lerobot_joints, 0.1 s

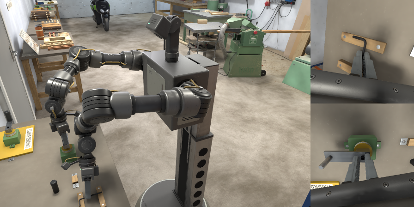R joints 103 2 -112 73 -73 19 149, 588 -61 107, 0 0 -100, -21 98 0, 14. L joints 103 2 -137 97 -73 -2 -1, 536 231 25, 17 49 -85, 0 -86 -50, 4. Torso joints 764. Base. Camera 523 908 807, -34 -80 -50, -92 40 0
{"right_j1.pos": 103.1, "right_j2.pos": 2.1, "right_j3.pos": -112.4, "right_j4.pos": 72.5, "right_j5.pos": -72.8, "right_j6.pos": 18.8, "right_j7.pos": 148.6, "right_grip.pos": 12, "left_j1.pos": 103.2, "left_j2.pos": 1.8, "left_j3.pos": -136.7, "left_j4.pos": 97.5, "left_j5.pos": -73.0, "left_j6.pos": -1.7, "left_j7.pos": -1.2, "left_grip.pos": 4, "t1.pos": 763.8, "forward.pos": 0.0, "left.pos": 0.0, "turn_left.pos": 0.0}

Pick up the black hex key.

{"right_j1.pos": 106.3, "right_j2.pos": 0.8, "right_j3.pos": -119.1, "right_j4.pos": 74.4, "right_j5.pos": -66.1, "right_j6.pos": 23.2, "right_j7.pos": 120.1, "right_grip.pos": 21, "left_j1.pos": 103.2, "left_j2.pos": 1.8, "left_j3.pos": -136.7, "left_j4.pos": 97.5, "left_j5.pos": -73.0, "left_j6.pos": -1.6, "left_j7.pos": -1.3, "left_grip.pos": 0, "t1.pos": 763.1, "forward.pos": -0.1, "left.pos": 0.0, "turn_left.pos": 0.0}
